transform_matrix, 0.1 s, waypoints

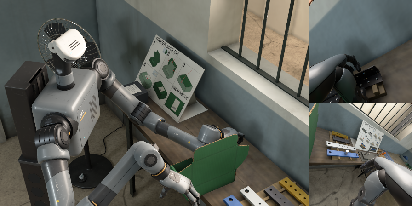R 541 -264 229, 0 0 -100, 100 0 0, 96, tips 17 -13 122, 29 106 123, 6 107 125, -18 107 121. L 704 246 36, 21 20 -96, -54 -79 -29, 28, tips 17 -16 108, 27 -77 109, 6 -44 74, -13 -40 66. Base. Camera 692 -1267 1414, -18 77 -61, 98 22 -1
right matrix: 0.000 1.000 -0.001 0.541 1.000 0.000 0.000 -0.264 0.000 -0.001 -1.000 0.229; gripper: 0.096; thumb: 0.017 -0.013 0.122; index: 0.029 0.106 0.123; middle: 0.006 0.107 0.125; ring: -0.018 0.107 0.121
left matrix: 0.815 -0.542 0.205 0.704 -0.577 -0.790 0.205 0.246 0.051 -0.285 -0.957 0.036; gripper: 0.028; thumb: 0.017 -0.016 0.108; index: 0.027 -0.077 0.109; middle: 0.006 -0.044 0.074; ring: -0.013 -0.040 0.066
base: 0.000 0.000 0.000

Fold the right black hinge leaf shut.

right matrix: 0.000 1.000 -0.001 0.542 1.000 0.000 0.000 -0.264 0.000 -0.001 -1.000 0.230
left matrix: 0.815 -0.537 0.219 0.704 -0.577 -0.790 0.209 0.246 0.061 -0.297 -0.953 0.032; thumb: 0.017 -0.017 0.108; middle: 0.006 -0.044 0.076
base: 0.000 0.000 -0.001
